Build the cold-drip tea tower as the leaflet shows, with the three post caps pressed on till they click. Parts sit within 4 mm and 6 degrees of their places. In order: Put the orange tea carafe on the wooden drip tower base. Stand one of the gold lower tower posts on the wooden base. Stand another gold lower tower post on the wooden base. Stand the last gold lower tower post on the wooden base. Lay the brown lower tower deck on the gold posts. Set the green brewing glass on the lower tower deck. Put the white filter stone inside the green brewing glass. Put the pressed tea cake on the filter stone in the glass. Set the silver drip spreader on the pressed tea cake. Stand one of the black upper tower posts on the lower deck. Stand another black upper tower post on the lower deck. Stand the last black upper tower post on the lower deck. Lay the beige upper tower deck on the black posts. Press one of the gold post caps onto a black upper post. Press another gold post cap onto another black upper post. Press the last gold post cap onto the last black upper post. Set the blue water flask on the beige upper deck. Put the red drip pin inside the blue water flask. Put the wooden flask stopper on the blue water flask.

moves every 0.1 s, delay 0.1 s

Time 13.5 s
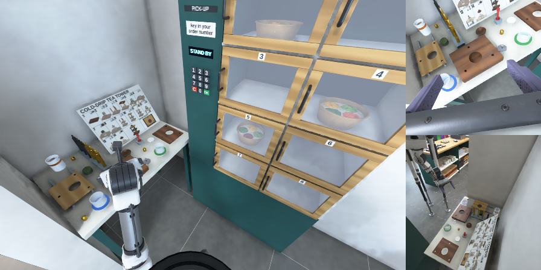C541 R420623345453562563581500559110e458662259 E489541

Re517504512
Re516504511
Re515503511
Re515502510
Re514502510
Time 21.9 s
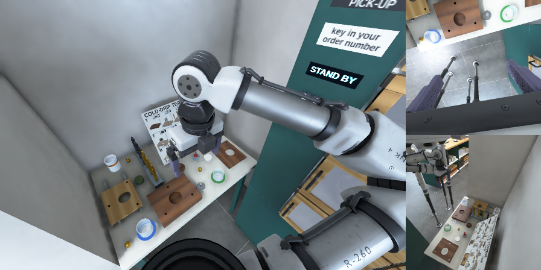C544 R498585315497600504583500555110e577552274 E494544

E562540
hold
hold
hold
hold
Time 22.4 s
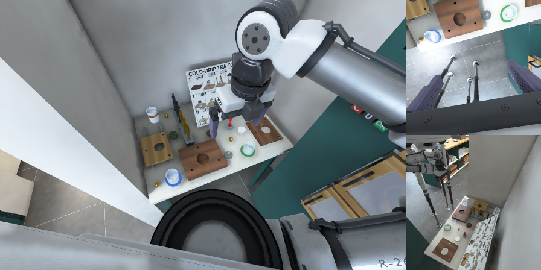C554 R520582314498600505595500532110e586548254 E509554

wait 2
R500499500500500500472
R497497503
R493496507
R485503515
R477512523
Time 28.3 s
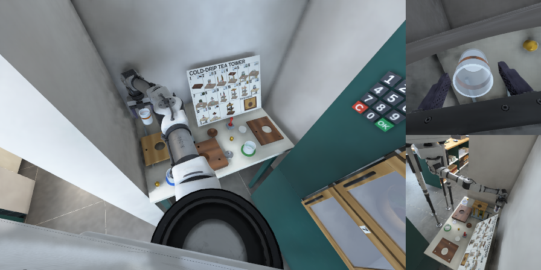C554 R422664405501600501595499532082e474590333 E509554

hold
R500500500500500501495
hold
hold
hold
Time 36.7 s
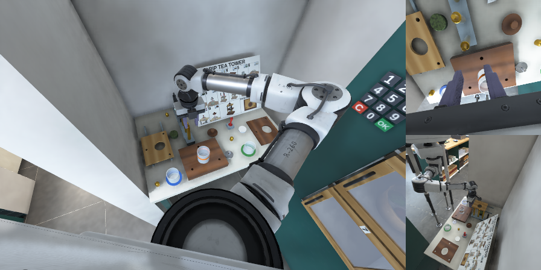C554 R487634363500600501595499532036e561563314 E509554

R493502512
R497504505
R499502502
hold
hold
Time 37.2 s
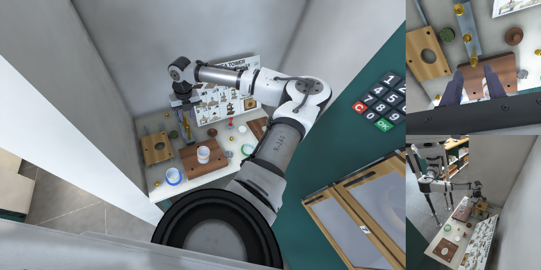C554 R483633369500600501595499532036e555563319 E509554

R501505500
R500512499
R500520499e500506501
R500525500
R500529500
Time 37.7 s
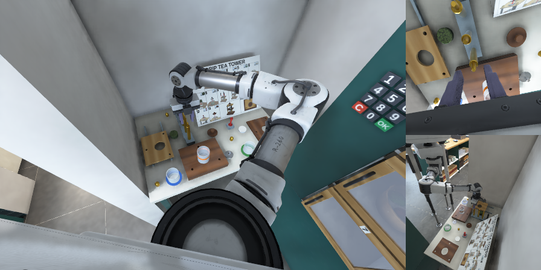C554 R483639369501600501595499532036e555565319 E509554

R500530500
R501527500
R500521500
R500515500e499505501
R500509500
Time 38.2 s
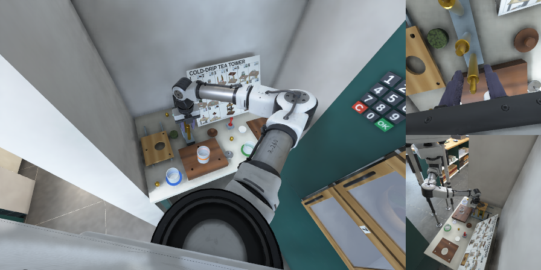C554 R483653369501600501595499532036e555573320 E509554

R500504500
hold
hold
R500500500500500500464
hold
hold
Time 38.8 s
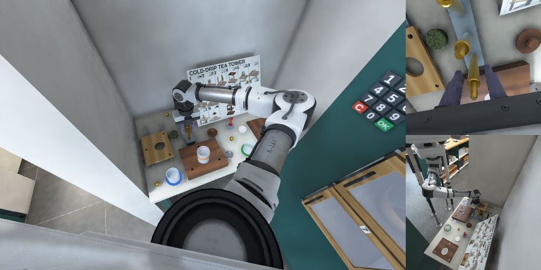C554 R483654369501600501595499532036e554574320 E509554

hold
hold
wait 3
R500496500
R500492500
R500485500
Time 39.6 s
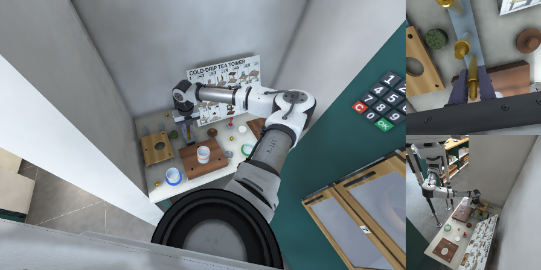C554 R483654369501600501595499532017e554573320 E509554

R502481498
R507480491
R515482483e517485485
R524488473
R528495468
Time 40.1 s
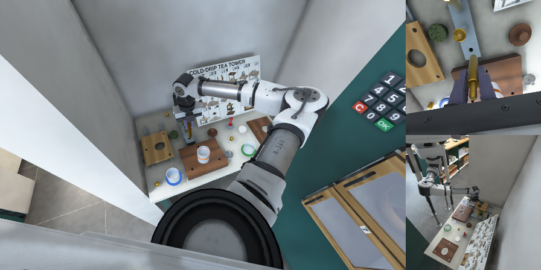C554 R486645365501600501595499532017e559568316 E509554

R522504475
R512509486
R504508494
hold
hold
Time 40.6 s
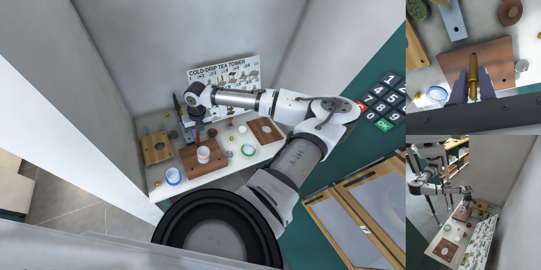C554 R495647355500600501595499532017e568568307 E509554

hold
R501502501
R501505501
R500507501
R500507500
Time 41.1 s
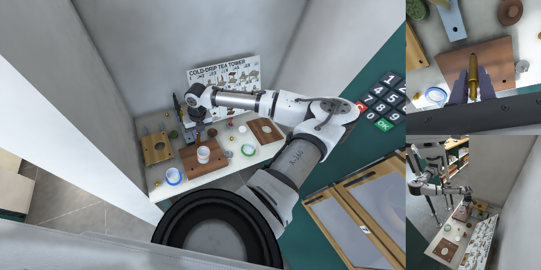C554 R495648355500600501595499532017e568569307 E509554

R500508500e498502502
R500510500e498502502
R500509500
R500506500
hold
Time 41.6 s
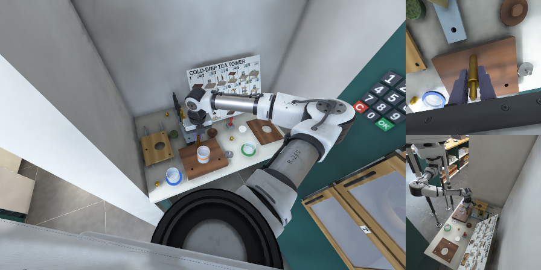C554 R495652355501600501595499532017e568570308 E509554

hold
R500501500500500500514
R500501500500500500513
hold
hold
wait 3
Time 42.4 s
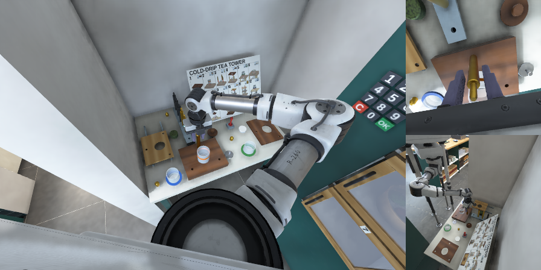C554 R495653355500600501595499532030e568570308 E509554

hold
R500495500
R500490500
R500483500
R500476500
R501468500e501481496
R500465501500500500506
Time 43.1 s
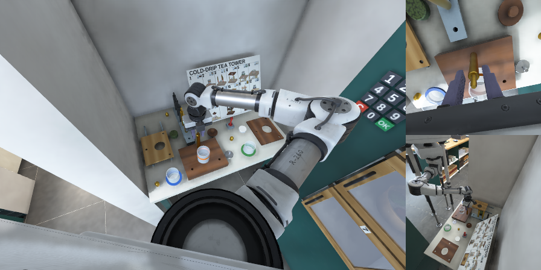C554 R495646355500600501595499532030e568567307 E509554

R494470509
R487478519
R478486532
R472492541e466499531
R470495544e462501532
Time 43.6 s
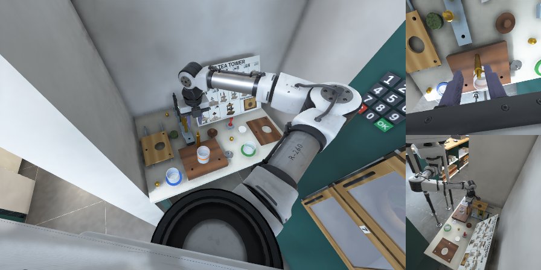C554 R490632363500600501595499532036e563562312 E509554

R473498541e465503527
R481504529
R490509516
R496507506
R499503502
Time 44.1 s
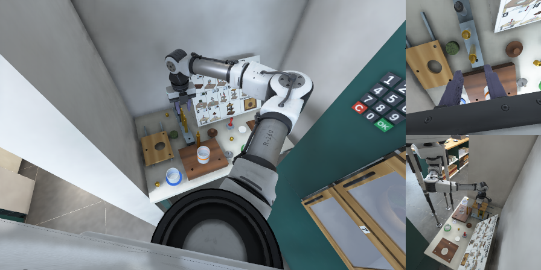C554 R479633380501600501595499532036e548564324 E509554

hold
hold
R500505500
R500512500
R500520500
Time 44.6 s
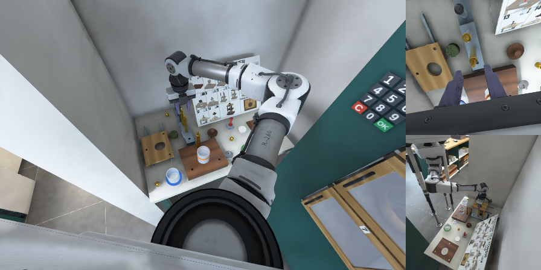C554 R479635381501600501595499532036e547565324 E509554

R500526500
R500530501e497513503
R500530501
R500526500
R500521500
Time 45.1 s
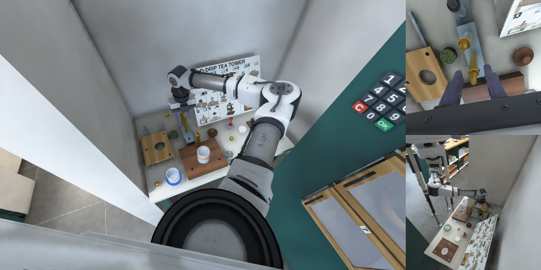C554 R479649381501600501595499532036e547571325 E509554

R500515500
R500509500
R500504500
hold
hold
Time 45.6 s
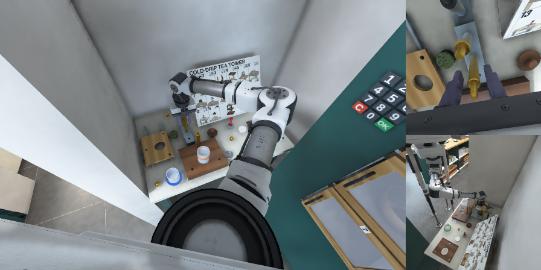C554 R479654381501600501595499532036e546575326 E509554

R500500500500500500464
hold
hold
hold
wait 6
R500497500
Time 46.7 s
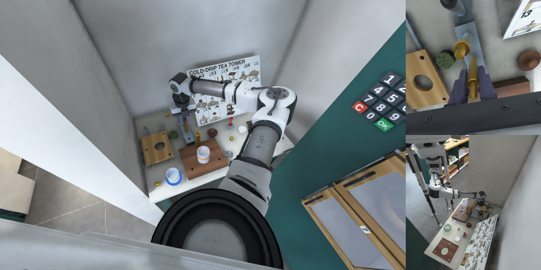C554 R479654381501600501595499532017e546575326 E509554

R500492500
R501485500e500490500
R502481499e504487497
R510480497e509487494
R521483494e518490488
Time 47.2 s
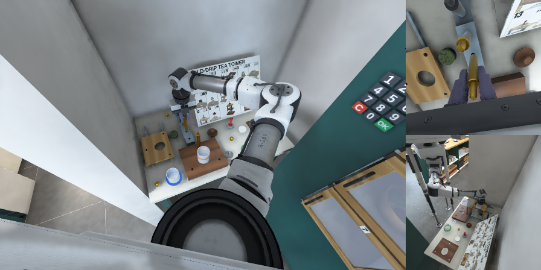C554 R479648381501600501595499532017e547572325 E509554

R536488490e527491481
R548495486e535493473
R552498482e539495467
R550498477e538496464
R544498468e536494461
